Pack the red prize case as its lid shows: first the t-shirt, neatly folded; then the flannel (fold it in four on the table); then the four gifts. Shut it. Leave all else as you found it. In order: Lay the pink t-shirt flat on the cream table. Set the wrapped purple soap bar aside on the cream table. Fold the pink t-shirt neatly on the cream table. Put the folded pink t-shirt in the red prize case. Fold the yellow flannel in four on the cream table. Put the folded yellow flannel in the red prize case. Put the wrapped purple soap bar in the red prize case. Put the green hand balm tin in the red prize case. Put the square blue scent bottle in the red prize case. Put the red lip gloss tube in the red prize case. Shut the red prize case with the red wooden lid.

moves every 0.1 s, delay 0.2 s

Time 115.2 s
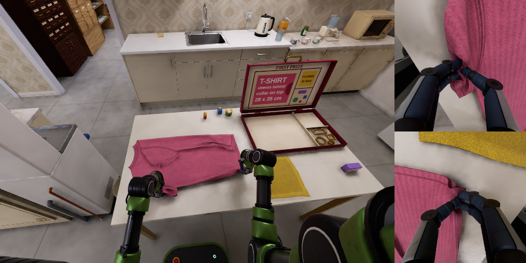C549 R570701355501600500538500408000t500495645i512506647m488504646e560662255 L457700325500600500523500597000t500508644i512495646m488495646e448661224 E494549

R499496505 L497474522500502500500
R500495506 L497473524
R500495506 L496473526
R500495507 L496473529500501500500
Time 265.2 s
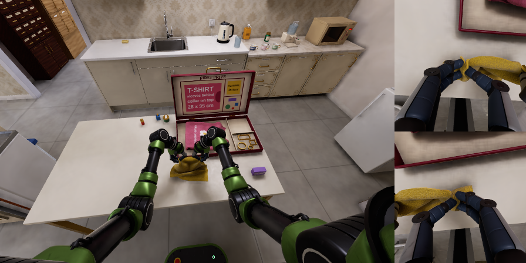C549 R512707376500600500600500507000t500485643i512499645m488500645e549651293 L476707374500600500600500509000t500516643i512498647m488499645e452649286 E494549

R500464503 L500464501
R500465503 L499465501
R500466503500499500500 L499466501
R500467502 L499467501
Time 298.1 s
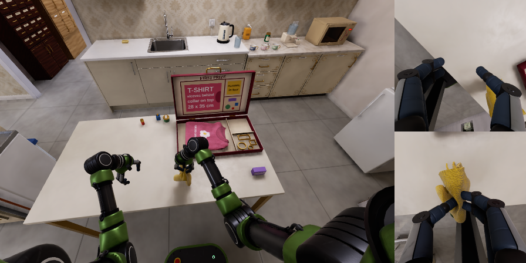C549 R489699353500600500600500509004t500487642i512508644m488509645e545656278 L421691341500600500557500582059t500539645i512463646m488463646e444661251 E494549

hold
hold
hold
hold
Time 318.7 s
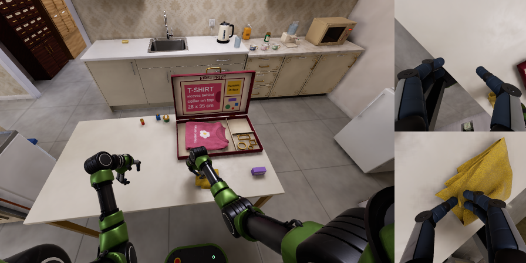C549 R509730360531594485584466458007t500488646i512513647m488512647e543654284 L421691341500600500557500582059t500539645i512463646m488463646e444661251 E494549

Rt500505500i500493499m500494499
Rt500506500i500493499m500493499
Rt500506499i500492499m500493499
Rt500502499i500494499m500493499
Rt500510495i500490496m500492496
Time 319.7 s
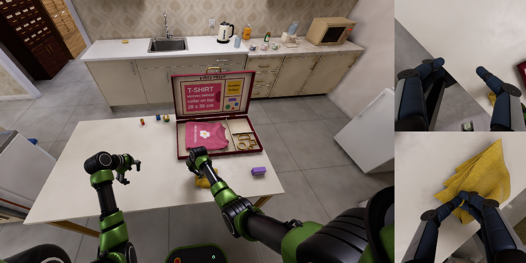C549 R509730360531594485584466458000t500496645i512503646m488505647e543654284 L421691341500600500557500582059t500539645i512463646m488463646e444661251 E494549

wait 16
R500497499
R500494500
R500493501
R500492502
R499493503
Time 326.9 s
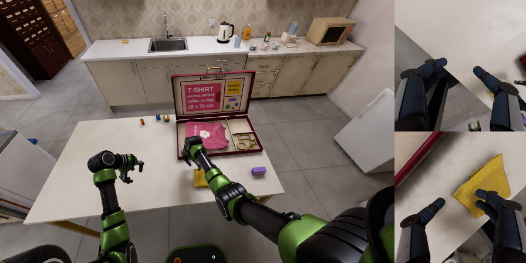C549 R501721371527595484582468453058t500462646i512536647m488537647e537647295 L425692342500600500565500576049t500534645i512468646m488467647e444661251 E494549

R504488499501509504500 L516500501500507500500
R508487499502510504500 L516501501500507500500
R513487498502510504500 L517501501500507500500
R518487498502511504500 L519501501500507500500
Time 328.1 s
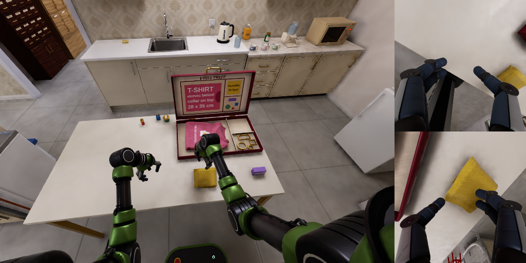C549 R516711370508598482566481427058t500462646i512536647m488537647e548654285 L446694345500600499580501560050t500534645i512467646m488467647e447661252 E494549

R546492496502513505500 L556509506500508499500
R552493496502513505500 L557510506500508499500
R559494496501512505500 L557510506500508499500
R565494495501512505500 L556510506500508500500
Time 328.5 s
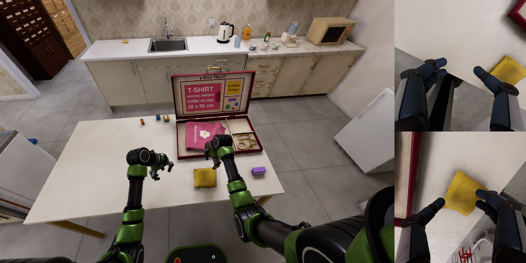C549 R528708370500599484557487419058t500462646i512536647m488537647e553657280 L462697347500600500585500553050t500534645i512467646m488467647e449661253 E494549

R570494495501512505500 L554510506500508500500
R573494495502512505500 L552510506500507500500
R574495495502512504500 L548510505500507499500
R573495496502512504500 L545509505501507499500
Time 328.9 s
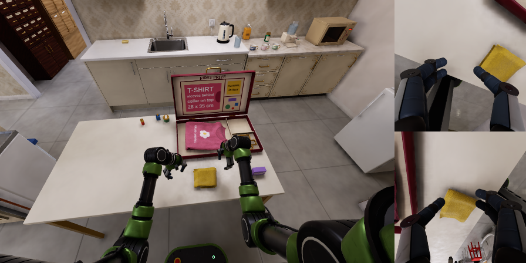C549 R547707369493599486546490412058t500462646i512536647m488537647e558658275 L478700349499600499589501545050t500534645i512467646m488467647e451660256 E494549

R569496496502512504500 L543509504501507499500
R564497496502511504500 L541510504501507500500
R558498496501511504500 L540510504500507500500
R552499497501510504500 L540510505500507500500
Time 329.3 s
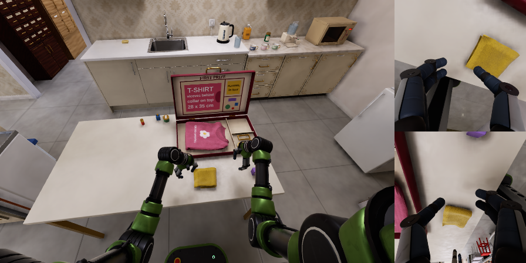C549 R569705368486598489535495407058t500462646i512536647m488537647e563659273 L492704351500600500592500539050t500534645i512467646m488467647e454659260 E494549

R547501497501510504500 L539510505500507499500
R543502497502510503500 L539510505500507499500
R541503497502509503500 L537511504500506499500
R539504497501509503500 L537511504501506499500
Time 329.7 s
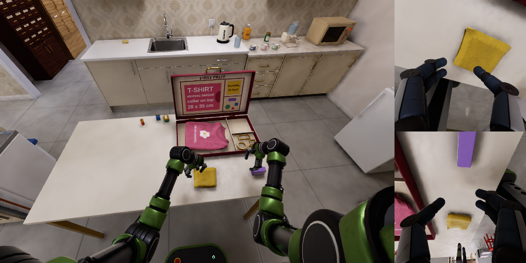C549 R584705367481598492525497403058t500462646i512536647m488537647e568658274 L504707352499600500595501532050t500534645i512467646m488467647e458658265 E494549

R537505498501508503500 L536511504501505500500
R535507498501508503500 L536512504501505500500
R532508498501507502500 L535512504500505500500
R530510498501506502500 L534512504500505499500
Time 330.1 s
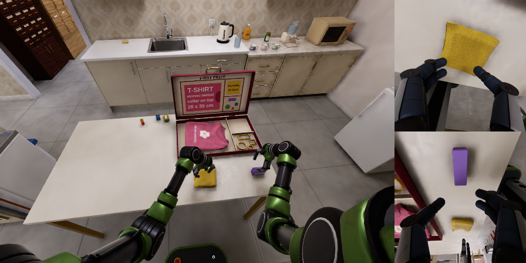C549 R596707367476597495516499401058t500462646i512536647m488537647e572657275 L515711354500600500597500526050t500534645i512467646m488467647e462656270 E494549

R527510498 L533511505500504499500
R524510499 L531511504500504499500
R517508498 L523508502
hold
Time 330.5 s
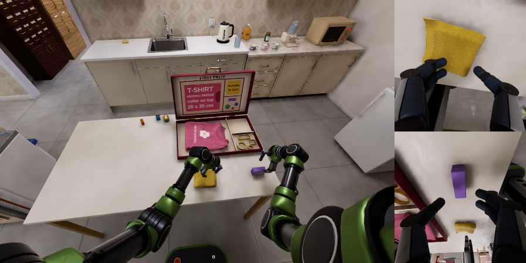C549 R605710367474596497510500401058t500462646i512536647m488537647e575656277 L526714356500600500598500521050t500534645i512467646m488467647e468652275 E494549

hold
hold
hold
hold
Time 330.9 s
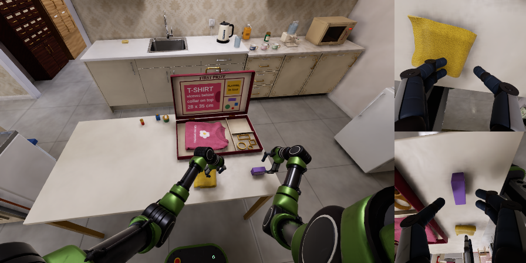C549 R609712366474596498510500401058t500462646i512536647m488537647e577656278 L530716356500600499598500520050t500534645i512467646m488467647e471650278 E494549

hold
hold
R498498499
hold
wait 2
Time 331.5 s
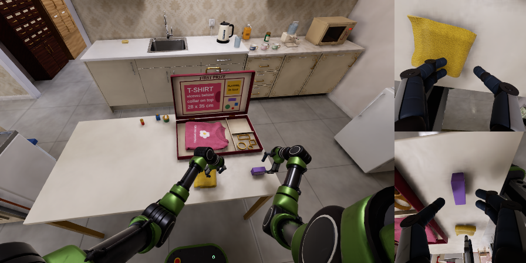C549 R609712366474597498510500401058t500462646i512536647m488537647e577656278 L530716356500600500598500520050t500534645i512467646m488467647e471650278 E494549

hold
R497503499 L501505500500501501500t500496500i500504500m500504500
R495507498 L502510500500503503500i500503500m500503500
R493510497 L503514501500504504500t500487497i500510498m500510498
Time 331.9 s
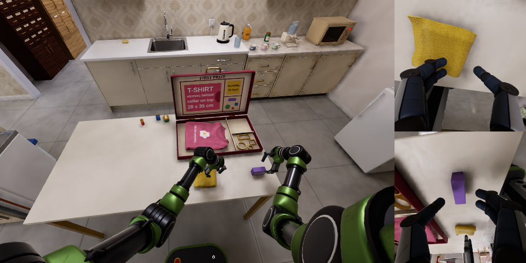C549 R608712366474597498510500401058t500462646i512536647m488537647e577656278 L530716356500600500598500520050t500534645i512467646m488467647e471650278 E494549

R493511497 L503515501500505505500t500497500i500502500m500503500
R493511497 L504515501500506506500t500490497i500509498m500509498
R494512497 L503514500500507507500t500504502i500498501m500498501
R494512497 L502513500499507507500
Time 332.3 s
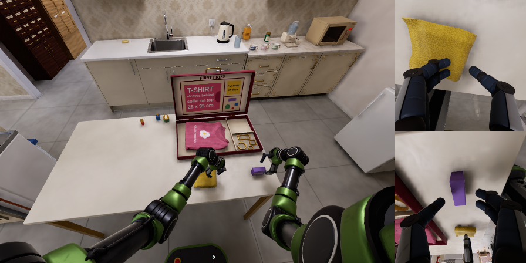C549 R607715366474597498510500401058t500462646i512536647m488537647e576656277 L531720357496600499599504516035t500526644i512473646m488474646e473649280 E494549

R494511497 L502512500499507507500t500506502
R495510498 L501511500499507506500
R495509499 L501510499500507506500
R496509499 L500509499500506506500
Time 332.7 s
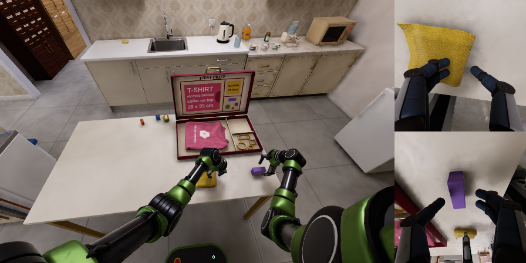C549 R605719365474597498510500401058t500462646i512536647m488537647e576656276 L532725357489599499599511508039t500529646i512472646m488472647e477645284 E494549

R496509499500501500500 L500508498500505505500
R496509498 L499507499500504504500
R496509498 L499507498
R496508498 L499507499
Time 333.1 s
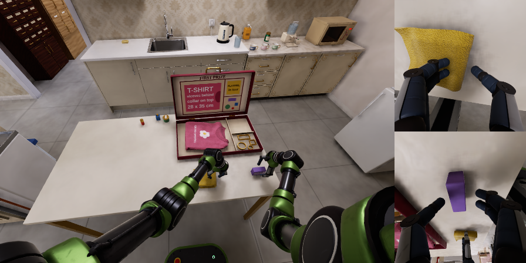C549 R604722365474597498510500400058t500462646i512536647m488537647e575657276 L532728357483598500598517502040t500529646i512472646m488472647e480641288 E494549

R497508499 L498506498
R498507499 L498506499
R498507499 L497504499
L498503499m500499500
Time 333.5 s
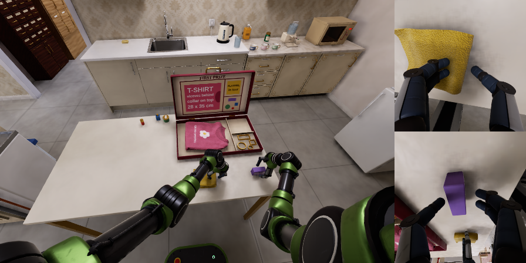C549 R603725365474596498509500400058t500462646i512536647m488537647e575657276 L532730357481598500598519500040t500529646i512472646m488472647e482640289 E494549

Li500499500
hold
hold
Lm500498500
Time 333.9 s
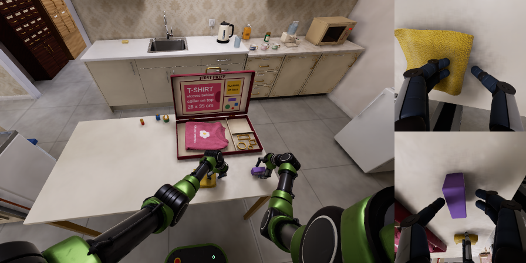C549 R603726365474596498509500400058t500462646i512536647m488537647e575657276 L532731357481598500598519500040t500529646i512472646m488472646e482639290 E494549

Li500498501
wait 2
Rt500505500i500495500m500495500 L498500498t500495500i500504501m500504501
R499499500 L497500498i500505500
Rt500505500i500495500m500495500 Lt500495500i500505500
Rt500505500i500494500m500495500 L497500498t500495500i500506500m500505500
Rt500505500i500494500m500495500 L497500498t500495500i500506500m500506500
R500499500t500506500i500494500m500495500 Lt500495500i500506500
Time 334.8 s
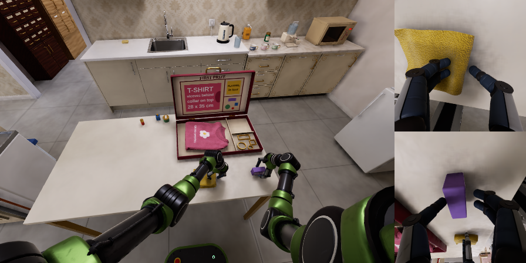C549 R603726366474597498509500400048t500467646i512532647m488532647e575657276 L532731357481598500598519500033t500524646i512475647m488475647e482639290 E494549

Rt500506500i500494500m500495500 L497501498t500495500i500507500m500506500
Rt500506500i500494500m500495500 Lt500495500i500507499m500506499
Rt500500499i500494500m500495500 L497501498t500495500i500507499m500507499
Rt500498500i500494500m500495500 L498500498t500495500i500507499
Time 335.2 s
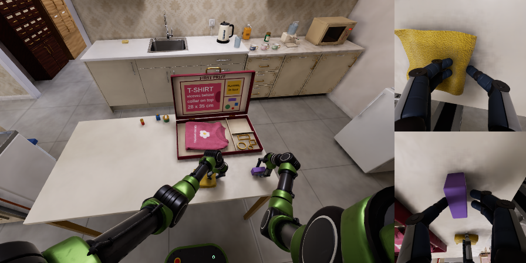C549 R603726366474597498509500400038t500472646i512526647m488527647e575656276 L531731357481598500598519500024t500519646i512478647m488478647e482640290 E494549

Ri500497500m500495500 Lt500495500m500506500
Ri500500499m500495500 Lt500495500i500506500m500506500
Rm500495500 L499500498t500494500i500507500m500506500
Rm500495500 Lt500494500i500507499m500507499
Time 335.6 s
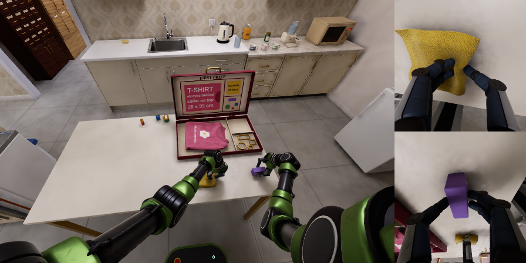C549 R603726366474597498509500400032t500472646i512520647m488522647e575656277 L531730357481598500598519500015t500514646i512482647m488482647e481640289 E494549

Rt500504499i500497500m500498499 L499500498t500494500i500504499m500508499
Rt500507498i500494499m500497498 L499500498t500498499m500508499
Rt500511497i500492498m500495497 Lt500494497i500508497m500506498
R499499499t500509497m500494497 L498500498t500491496i500511497m500508497
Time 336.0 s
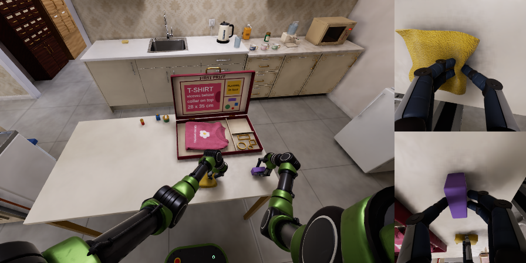C549 R603726366474596498509500400031t500472646i512521646m488518647e575656277 L531730357481598500598519500010t500511647i512483648m488484648e481640289 E494549

Rt500508498m500493498 Lt500488495i500513496m500510496
hold
Ri500493498 L499500498
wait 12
R499495499 L498497498
R499491499 L498493498500500499500
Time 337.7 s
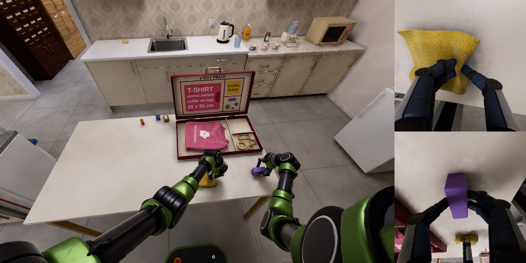C549 R603726366474597498509500400028t500474645i512519646m488519646e575656276 L531730357481598500598519500007t500510646i512485648m488487647e481640289 E494549

R499488499 L497490498
R499486499 L497487498500499498500
R499485499 L496486499500499498500
R500484499 L496485499500499497500
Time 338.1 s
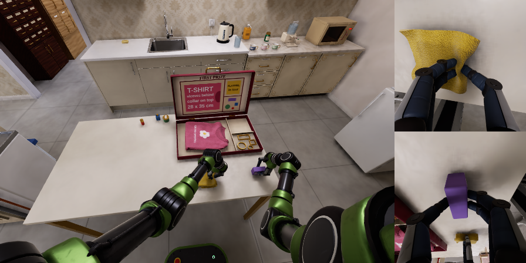C549 R603724366474597498509500400028t500474645i512519646m488519646e575657276 L530728357482598500598518500006t500509646i512486648m488487647e480641288 E494549

R500483499 L495483499
R500483499 L495483499500499497500
R499483499 L494482498
R499483498 L494481498500499497500
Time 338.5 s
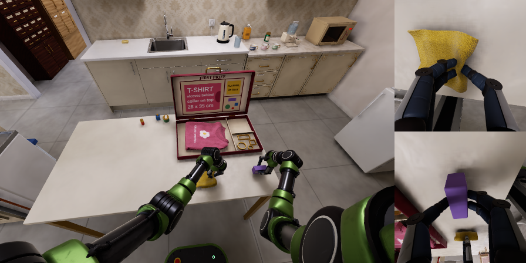C549 R603720366474597498509500400028t500474645i512519646m488519646e574657275 L530724357484599500599516501006t500509646i512486648m488487647e478644285 E494549

R499483497 L493480498500499497500
R499482496 L492479498500499497500
R498482495 L491478499500499497500
R497481493 L489477498500499497500
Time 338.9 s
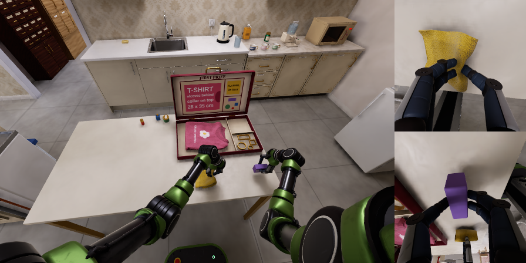C549 R603715365474597498509500400028t500474645i512519646m488519646e574657275 L528719357487599500599513502006t500509646i512486648m488487647e475646283 E494549

R497481492 L488476498500499497500
R497481490 L488474498500499497500
R497480490 L487475498500499497500
R497480489 L488475498500499496500
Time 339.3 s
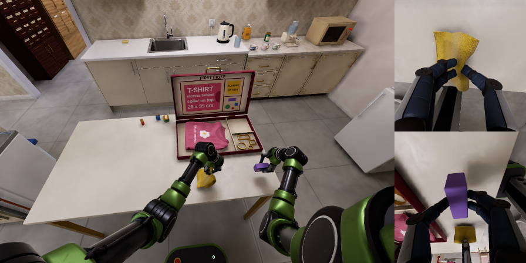C549 R603710364474597498509500400028t500474645i512519646m488519646e573658273 L525712357490600500599510503005t500509646i512486648m488487647e472649280 E494549

R496480489 L489476498
R496480489 L489477497500499497500
R495480488 L490478498500499497500
R495480487 L491478498
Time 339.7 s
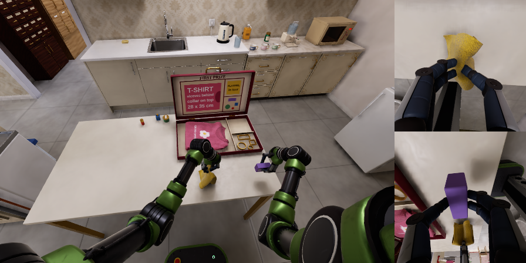C549 R602704360474597498509500400028t500474645i512519646m488519646e572658271 L522704356494600500600506504005t500509646i512486648m488488647e469651278 E494549

R494480486 L492479498500500497500
R494480485 L492479497500500497500
R493479484 L491480497
R493479483 L491480497500499498500
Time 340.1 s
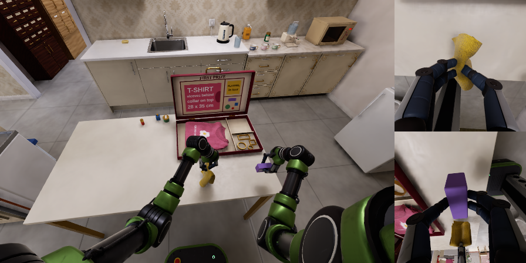C549 R601698357474597498509500400028t500474645i512519646m488519646e571659268 L520698356497600500600503505005t500509646i512486648m488488647e467651277 E494549

R492478482 L492480496500499498500
R493480482 L493481496
R494484487 L495486497
Ri500492497m500494498
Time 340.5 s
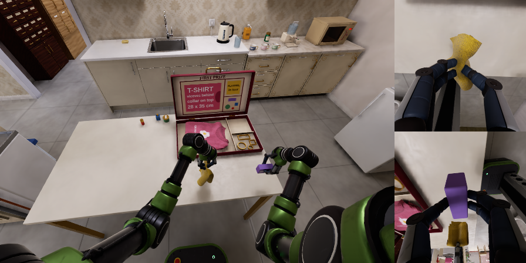C549 R599693352474597498509500400028t500474645i512519646m488519646e569660266 L518692355499600500600501505005t500509646i512486648m488488647e466652277 E494549

R498495496
hold
hold
hold
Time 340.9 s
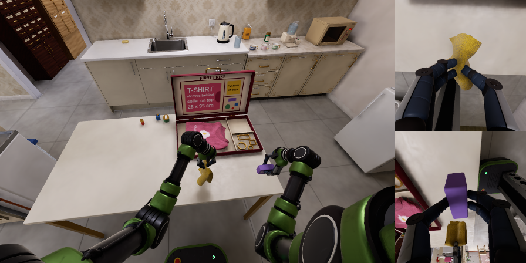C549 R598690350474597498509500400028t500474645i512518646m488519646e568660264 L517690355500600500600500505005t500509646i512486648m488488647e466652277 E494549

hold
hold
hold
L498499499
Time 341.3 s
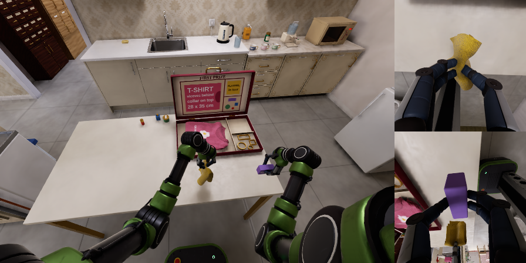C549 R598690350474596498509500400028t500474645i512518646m488519646e568660264 L517690355499600500600501506005t500509646i512486648m488488647e465652277 E494549

hold
hold
hold
hold
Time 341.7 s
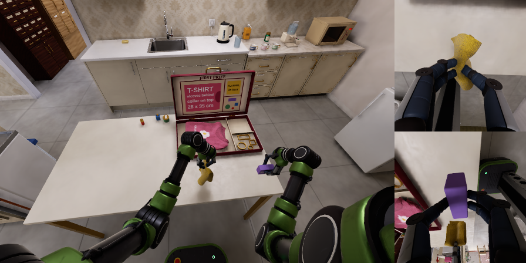C549 R598690350474596498509500400028t500474645i512518646m488519646e568660264 L517690355499600500600501506005t500509646i512486648m488488647e465652277 E494549

hold
hold
hold
hold
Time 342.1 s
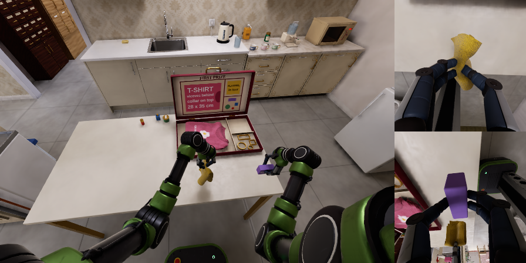C549 R598690350474596498509500400028t500474645i512518646m488519646e568660264 L516690355499600500600501506005t500509646i512486648m488488647e465652277 E494549

hold
hold
hold
hold
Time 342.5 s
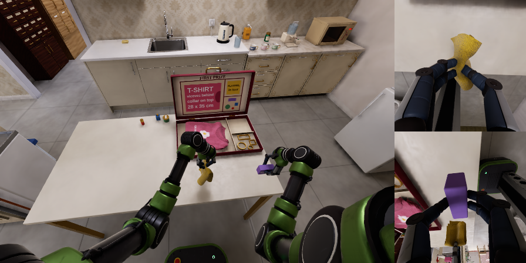C549 R598690350474596498509500400028t500474645i512518646m488519646e568660264 L516690355499600500600501506005t500509646i512486648m488488647e465652277 E494549

hold
hold
hold
R499498499e501503502 L499498499e500503501
